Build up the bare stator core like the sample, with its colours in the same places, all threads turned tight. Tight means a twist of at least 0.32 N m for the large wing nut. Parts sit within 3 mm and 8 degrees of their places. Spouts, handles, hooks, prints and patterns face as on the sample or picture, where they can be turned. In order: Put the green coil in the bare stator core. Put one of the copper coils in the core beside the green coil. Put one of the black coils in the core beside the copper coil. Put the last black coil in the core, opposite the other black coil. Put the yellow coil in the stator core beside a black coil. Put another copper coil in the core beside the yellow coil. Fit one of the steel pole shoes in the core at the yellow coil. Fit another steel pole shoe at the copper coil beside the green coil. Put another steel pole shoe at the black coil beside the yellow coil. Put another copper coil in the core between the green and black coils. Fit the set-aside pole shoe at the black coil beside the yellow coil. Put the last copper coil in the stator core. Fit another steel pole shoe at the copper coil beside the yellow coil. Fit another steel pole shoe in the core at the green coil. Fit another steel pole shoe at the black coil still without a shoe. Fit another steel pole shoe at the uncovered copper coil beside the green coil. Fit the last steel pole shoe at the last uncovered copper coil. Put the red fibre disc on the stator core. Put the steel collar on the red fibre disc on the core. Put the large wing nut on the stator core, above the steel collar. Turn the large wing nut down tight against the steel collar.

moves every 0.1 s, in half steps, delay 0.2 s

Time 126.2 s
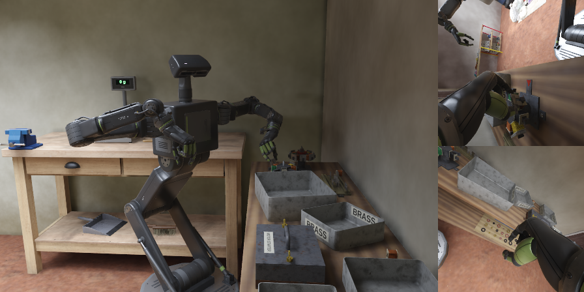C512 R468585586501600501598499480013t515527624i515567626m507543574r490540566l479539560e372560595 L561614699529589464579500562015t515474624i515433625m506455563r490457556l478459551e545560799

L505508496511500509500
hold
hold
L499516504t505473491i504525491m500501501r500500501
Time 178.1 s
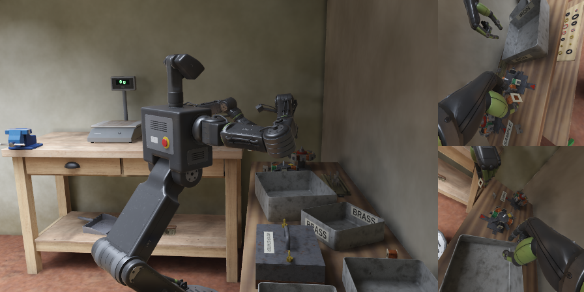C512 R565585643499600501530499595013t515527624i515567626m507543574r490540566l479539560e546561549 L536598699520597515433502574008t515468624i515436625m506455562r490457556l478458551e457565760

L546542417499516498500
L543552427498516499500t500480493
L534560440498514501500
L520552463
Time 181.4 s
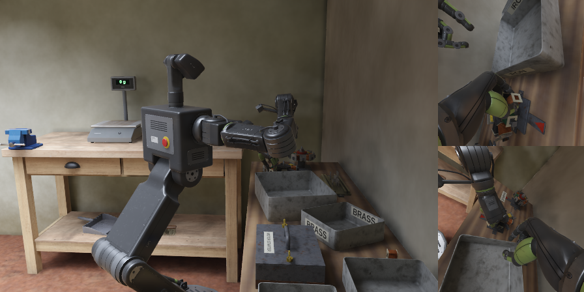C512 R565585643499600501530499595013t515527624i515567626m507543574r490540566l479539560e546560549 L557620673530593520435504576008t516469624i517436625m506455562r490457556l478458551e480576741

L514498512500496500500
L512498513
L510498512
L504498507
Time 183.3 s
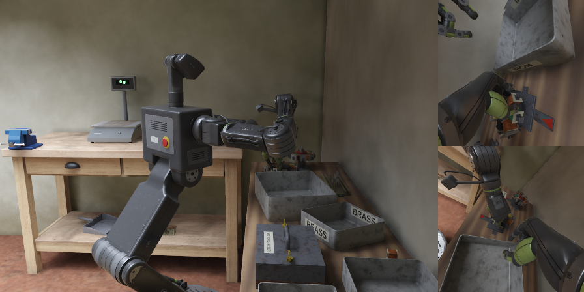C512 R565585643499600501530499595013t515527624i515567626m507543574r490540566l479539560e546560549 L562619677529593521434504575013t515472624i517433626m506455562r490457556l478458551e480575741

L494460562492496509500t500510500i499493500m500501505r500502503l500502504
L492476590489496514500m500501508r500503504l501503504
L489490603490496516500i499497500m500502508r500502507l500501504
L490498605489494514500i499499500m500500506l501500502
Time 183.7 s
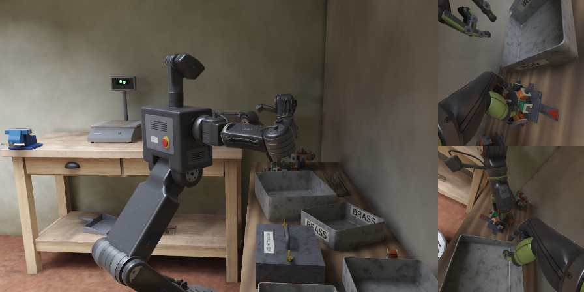C512 R565585643499600502530499595013t515527624i515567626m507543574r490540566l479539560e546560549 L561611684525595518433503574020t515477624i517428626m506455564r490458557l478459552e477570744

L491504603489494514500i499499500m500500504r500500504l501500502
L491512603489496514500r500500502l500500502
L491518601489496514500r500500502l500500502
L490526599489494514500l500500502e488510508
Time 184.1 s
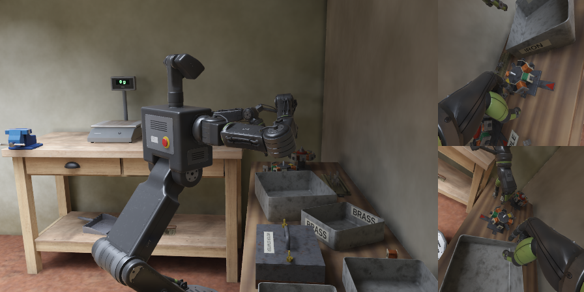C512 R565585643499600501530499595013t515527624i515567626m507543574r490540566l479539560e546560549 L559611706514598511430502571025t515481624i516425626m506457573r490460564l479460556e470572751

L492538590489494512500e492514502
L493544580491496511500
L494540550494498508500l500500501
L496532522
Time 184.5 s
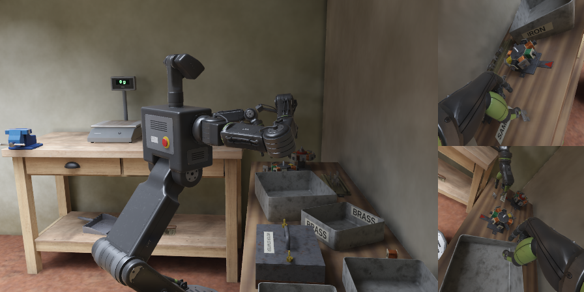C512 R565585643499600501530499595013t515527624i515567626m507543574r490540566l479539560e546560548 L558617727503600502427501569026t515481624i515425626m506457574r490460566l478461559e466575753

L497516505
hold
hold
hold
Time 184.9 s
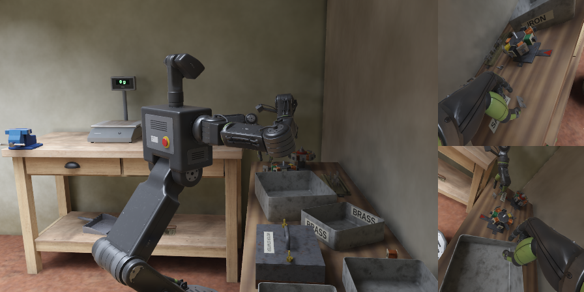C512 R565585643499600501530499595013t515527624i515567626m507543574r490540566l479539560e546560548 L557624734499600499427500568026t515481624i515425626m506457574r490460566l478461559e467578752

L498508501500498500500
L498518501
L496526501
L496528501
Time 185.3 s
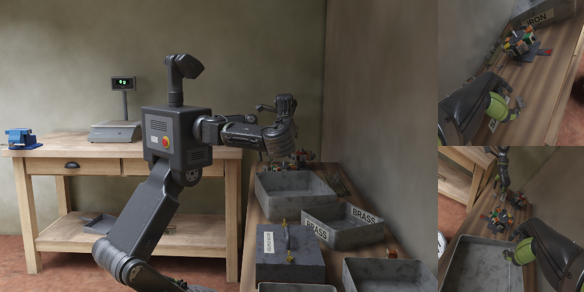C512 R565585643499600501530499595013t515527624i515567626m507543574r490540566l479539560e546560548 L557626734499600500426500567026t515481624i515425626m506457574r490460566l478461560e467579752

L498524499
L498516499
L498508501
hold
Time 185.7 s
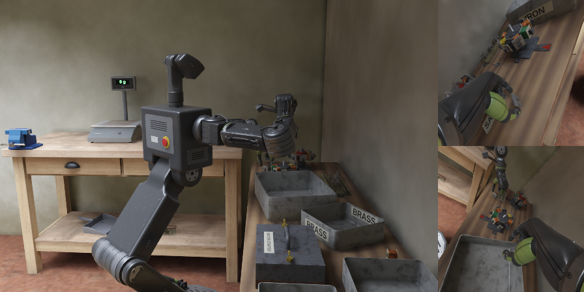C512 R565585643499600501530499595013t515527624i515567626m507543574r490540566l479539560e546560548 L557631734499600500426500567026t515481624i515425626m506457574r490460566l478461560e466582751

hold
Lt500495500i500505500
hold
Lt500495500i500506500
Lt500496500i500506500
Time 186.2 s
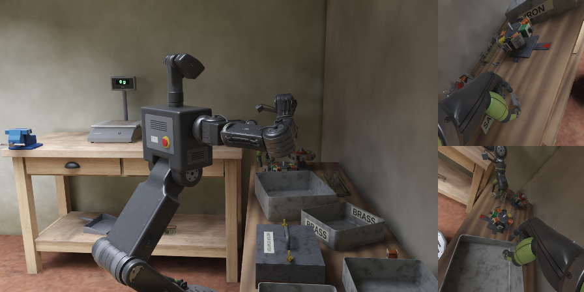C512 R565585643499600501530499595013t515527624i515567626m507543574r490540566l479539560e546560548 L557632734499600500426500567025t515481624i515425626m506457574r490460566l478461560e467582751

Lt500496500i500506500
Lt500499500i500502500
Lt500493498i501507498m500500499r500500499l501500499
Lt501487497i502513496m500500497r500500497l501500497
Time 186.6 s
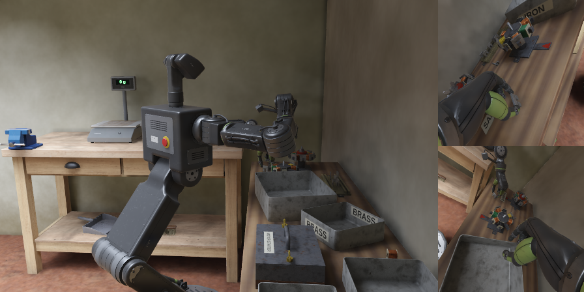C512 R565585643499600501530499595013t515527624i515567626m507543574r490540566l479539560e546560548 L557632734499600500426500567017t515476625i515432626m506457574r490460566l478461560e467582751

Lt501484496i502516495
Li502515496m500500497r500500497l501500497
Lt501483496m500500497r500500497
Lm500500497r500500497l500500498
Li501515496m500500497r500500497l500500498
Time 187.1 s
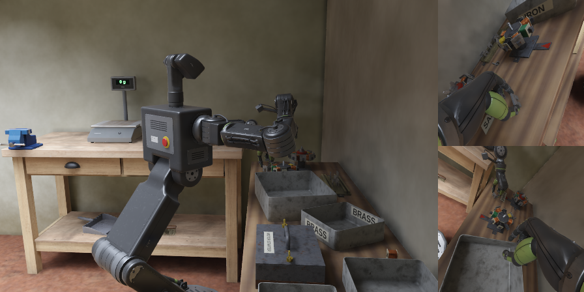C512 R565585643499600501530499595013t515527624i515567626m507543574r490540566l479539560e546560548 L557632734499600500426500567015t515475624i516434625m507457571r490460563l479461557e467582751

L496496499
L496486499i502516495m500500497r500499497l500499498
L498472501
L501452498500498500500m500500497l500499498
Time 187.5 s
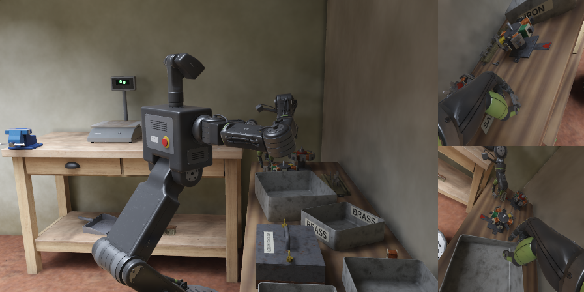C512 R565585643499600501530499595013t515527624i515567626m507543574r490540566l479539560e546560548 L557632734499600500426500567015t515474624i515433626m507456567r490460560l479460554e466582751

L503436491497492503500m500499498r499499498e506464505
L513428475492482507500e516460497
L523432460488474510500e526460488
L529444450486472510500t502484496r500498499l500499499
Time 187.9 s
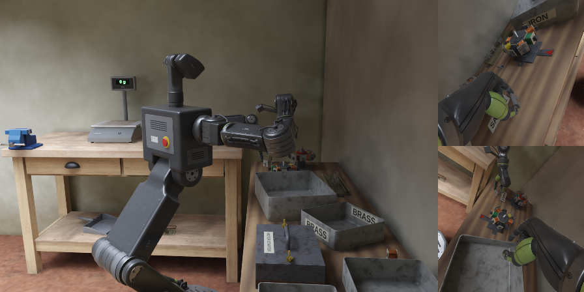C512 R565585643499600501530499595013t515527624i515567626m507543574r490540566l479539560e546560548 L558623734499600499424500565015t515475624i515433625m507456564r490459557l479459552e467578752

L529460450484470509500
L529470450483470507500
L529478450483470505500
L529484450483468505500
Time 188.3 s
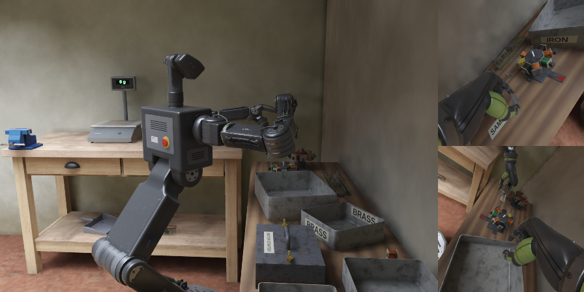C512 R565585643499600501530499595013t515527624i515567626m507543574r490540566l479539560e546560548 L563611723492599488412499548015t516475624i515433625m507455563r490457556l478458551e472571749

L527490450483468505500
L525498451484470503500
L522506456484472503500
L514512469488480502500
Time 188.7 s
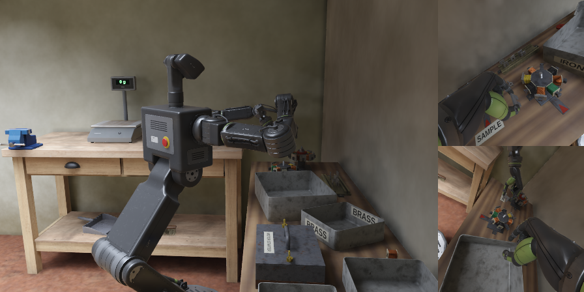C512 R565585643499600501530499595013t515527624i515567626m507543574r490540566l479539560e546560548 L570608712492596474404499526015t516475624i515433625m507455563r490457556l478458550e477570745

L506514484492488500500e503502497
L500508494496494499500e502498499
L498500501e502498499
Le503502497
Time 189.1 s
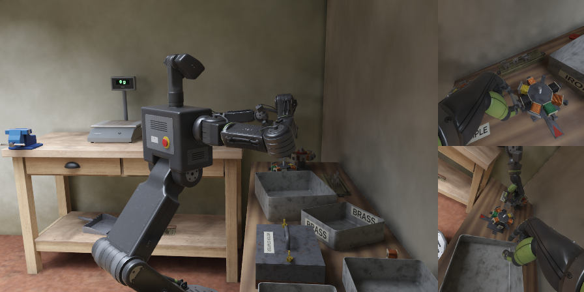C512 R565585643499600501530499595013t515527624i515567626m507543574r490540566l479539560e546561549 L574610704495593465401499512015t516475624i515433625m507455563r490457556l478458550e478571743

hold
hold
L498504499
L497508497499500502500
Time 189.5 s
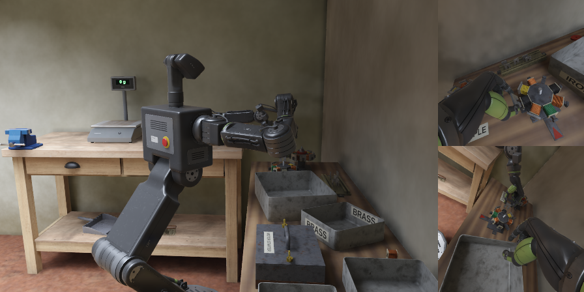C512 R565585643499600502530499595013t515527624i515567626m507543574r490540566l479539560e546560548 L574611704496593464401500510015t516475624i515433625m507455563r490457556l478458550e478571743

L497508497
L498508499
L498506501
L498504501
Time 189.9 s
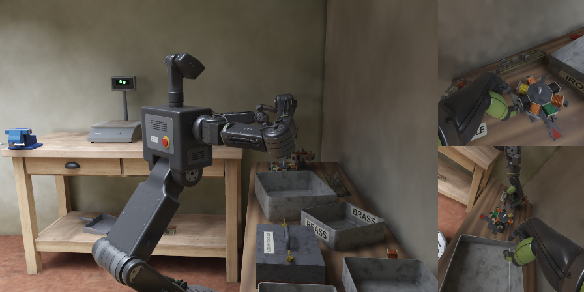C512 R565585643499600501530499595013t515527624i515567626m507543574r490540566l479539560e546560548 L574613703495593463401498510015t516475624i515433625m507455563r490457556l478458550e479572743

L498502501
L496502501502500499500
L497500497510500499500
L495498491522500498500
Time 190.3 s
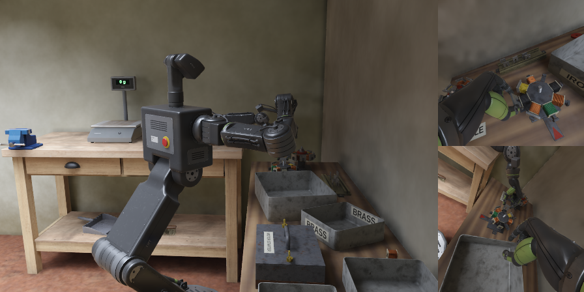C512 R565585643499600501530499595013t515527624i515567626m507543574r490540566l479539560e546560548 L575614704495593463401498510015t516475624i515433625m507455563r490457556l478458550e479573742

L495498485530500495500
L495500483532500497500
L495504485535500498500
L495510489533500498500
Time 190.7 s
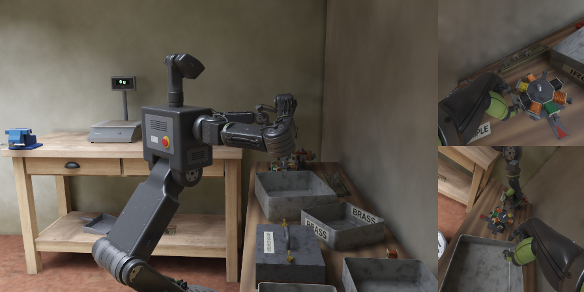C512 R565585643499600501530499595013t515527624i515567626m507543574r490540566l479539560e546560548 L574614703497597477400499510015t516475624i515433625m507455563r490457556l478458550e480569742

L496510493520500498500t500484496
hold
hold
hold
